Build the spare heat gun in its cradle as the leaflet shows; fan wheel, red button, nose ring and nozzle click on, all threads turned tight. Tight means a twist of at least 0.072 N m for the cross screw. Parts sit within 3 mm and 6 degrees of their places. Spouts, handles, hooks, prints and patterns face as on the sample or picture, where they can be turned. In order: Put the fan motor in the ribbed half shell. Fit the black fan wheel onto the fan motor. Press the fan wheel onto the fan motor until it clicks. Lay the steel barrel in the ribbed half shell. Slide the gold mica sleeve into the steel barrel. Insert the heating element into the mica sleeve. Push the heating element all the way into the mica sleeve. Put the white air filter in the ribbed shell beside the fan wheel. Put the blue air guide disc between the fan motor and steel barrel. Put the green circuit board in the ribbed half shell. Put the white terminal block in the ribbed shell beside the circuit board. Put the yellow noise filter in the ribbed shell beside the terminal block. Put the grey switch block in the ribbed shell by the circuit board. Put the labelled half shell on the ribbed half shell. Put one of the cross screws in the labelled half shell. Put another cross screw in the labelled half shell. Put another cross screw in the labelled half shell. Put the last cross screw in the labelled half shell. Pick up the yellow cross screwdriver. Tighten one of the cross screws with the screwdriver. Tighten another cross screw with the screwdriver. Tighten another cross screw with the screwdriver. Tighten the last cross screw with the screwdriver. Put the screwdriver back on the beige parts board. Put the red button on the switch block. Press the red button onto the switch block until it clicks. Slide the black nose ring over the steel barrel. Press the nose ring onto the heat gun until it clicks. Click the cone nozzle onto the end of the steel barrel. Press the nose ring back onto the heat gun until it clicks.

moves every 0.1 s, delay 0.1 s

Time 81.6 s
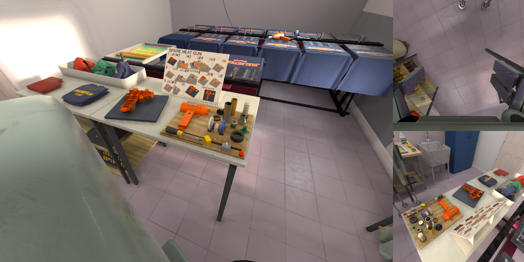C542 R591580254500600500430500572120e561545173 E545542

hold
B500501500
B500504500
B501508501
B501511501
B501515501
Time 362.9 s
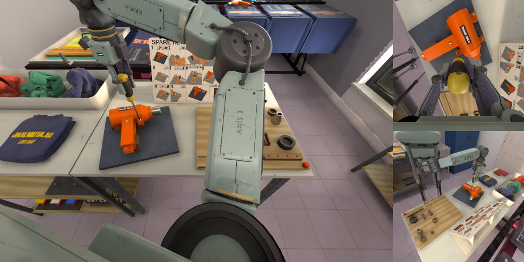C550 R440575362498600501531500595030e522536326 E520550

R501503502500557500500e500498499
R501503502500556499500e499502501
R502503501500558499500
R502503501500558500500e500502501
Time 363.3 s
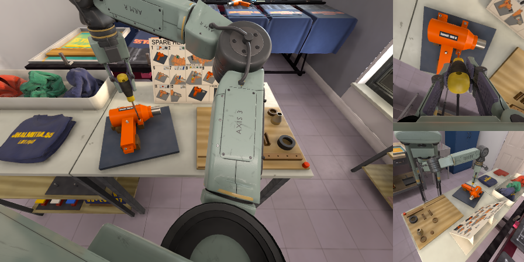C550 R441575363500600502592500540030e522536326 E520550

R502503500500556500500
R502503500500557500500e499503502
R502503500500558499500e499502501
R501503500500557499500
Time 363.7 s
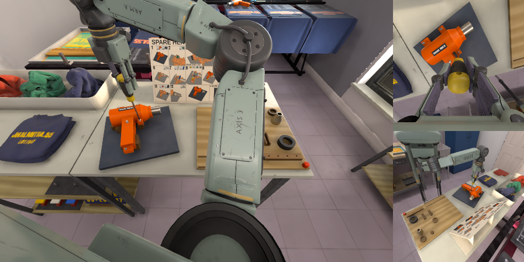C550 R442575363501600502591500458030e522536326 E520550

R501503499500555500500e500501501
R501503499500544500500
R501503500500533500500
R501500500500514500500
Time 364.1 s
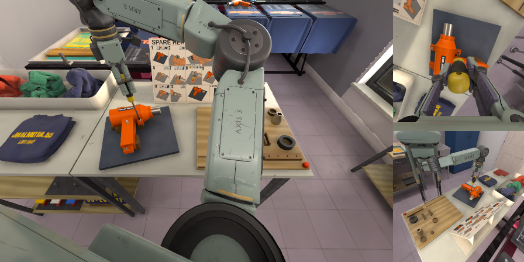C550 R442575362502600500540499408030e521535326 E520550

R500497500500498500500
R500495501500484500500
R499495501500474500500
R499498501500460500500
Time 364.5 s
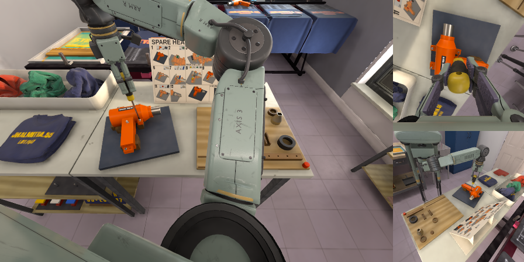C550 R442574362502600500548500412030e521535325 E520550

R498500501500449500500e498515508
R499500501500443500500
R498500501500443500500e500507503
R498500500500443500500
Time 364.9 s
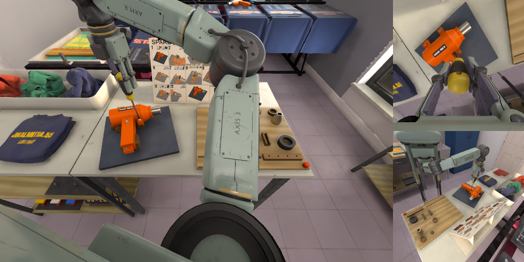C550 R442573363501600501595500470030e521540328 E520550

R498500499500442500500
R499500499500442500500
R499500499500443500500
R498500499500442500500e500503501
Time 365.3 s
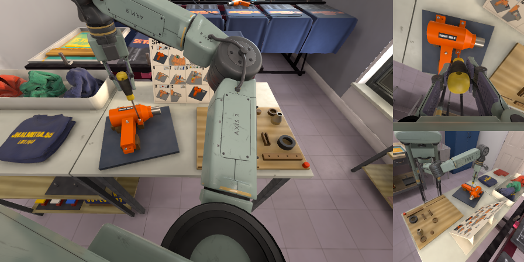C550 R441573363499600502584500554030e520543330 E520550

R498500499500443500500
R499499498500443500500e500504501
R500500498500444500500e502498499
R500500498500442500500
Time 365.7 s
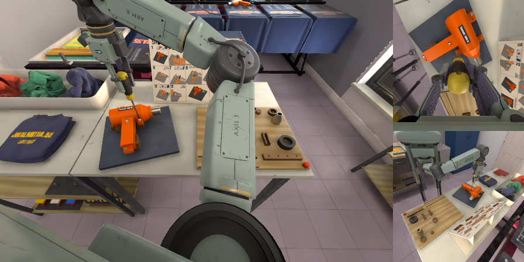C550 R440573362498600501526500597030e520545331 E520550

R500499498500442500500e500502501
R501500498499442500500e500498499
R502500499500443500500
R502500499500443500500e500498499
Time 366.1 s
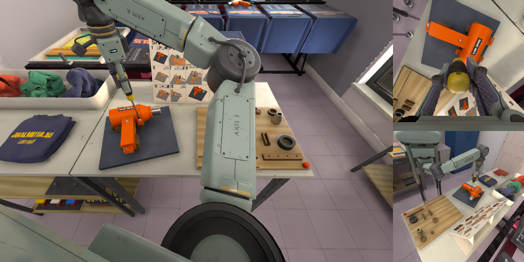C550 R441573361498600499434500576030e520545330 E520550

R501500499500442500500e500497499
R501499500500442500500e499497499
R502500500500444500500e500497499
R502501500500454500500
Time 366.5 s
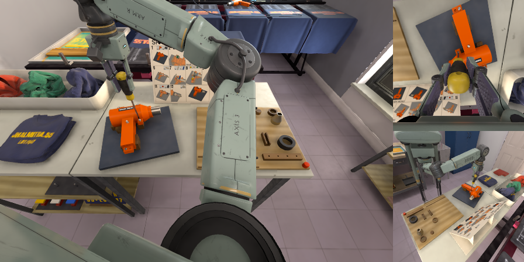C550 R441573361499600498400499499030e520544330 E520550

R501501500500467500500
R500502500500483500500
R500503500500494500500
R500504500
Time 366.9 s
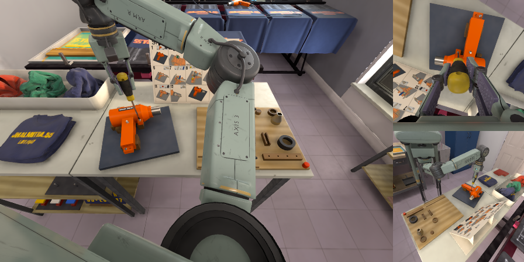C550 R442574361500600498409499459030e520546331 E520550

R500504500
R500503500
hold
R500503501
hold
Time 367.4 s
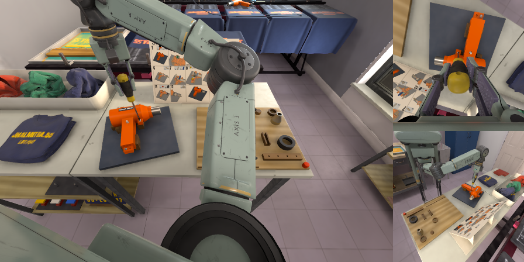C550 R442575361500600498409499459030e520546331 E520550

R500503500500502500500
R499503500500512500500
R499503500500525500500
R498503500500541500500
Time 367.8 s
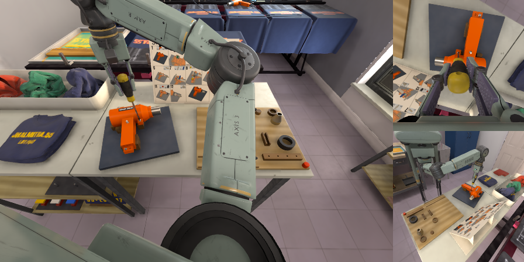C550 R442575361500600498406499465030e520546331 E520550

R498503501500553500500
R498503501500558500500
R499503501500560500500
R499503501501559500500
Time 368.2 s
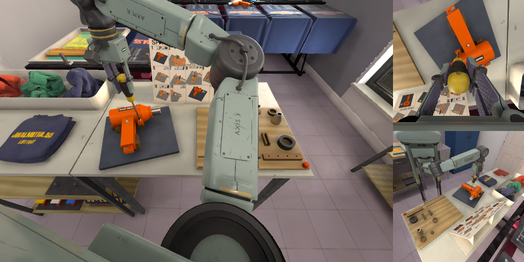C550 R441575361499600498406500535030e521542329 E520550

R499503502500559500500
R499503503500560500500e501493496
R499503503500560500500
R500503502500559500500e500502501
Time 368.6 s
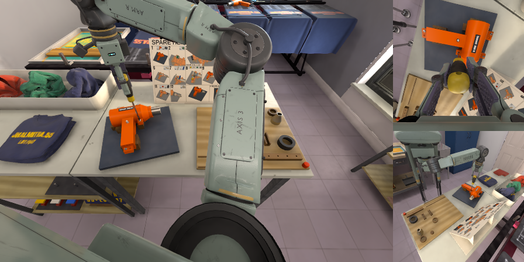C550 R440575362498600499467500595030e522537327 E520550

R500503502501559500500
R501503502500560500500e500504502
R501503502500559500500
R501503502500560500500e499502502
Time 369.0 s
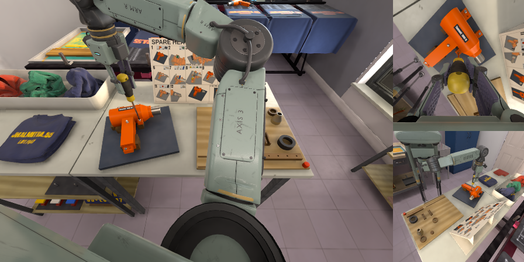C550 R440575362498600501552500586030e522536326 E520550

R502503502500559500500e500501501
R502504501500558500500e500500500
R502504501500560500500e500500500
R502504500500559499500e499498499
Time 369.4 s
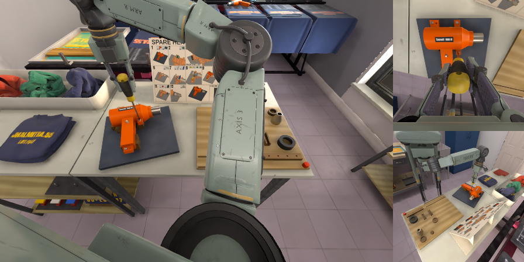C550 R441575363500600502597500525030e522536326 E520550

R502504500500559499500e499502501
R502504499500558500500e500499500
R501504499500556500500e500502502
R501504499500547500500e500504503
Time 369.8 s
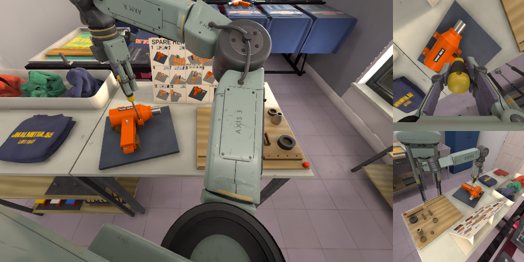C550 R442575363501600501574500433030e521535326 E520550

R500503500500535500500
R500500501500515500500
R500497501500498500500
R500496501500484500500
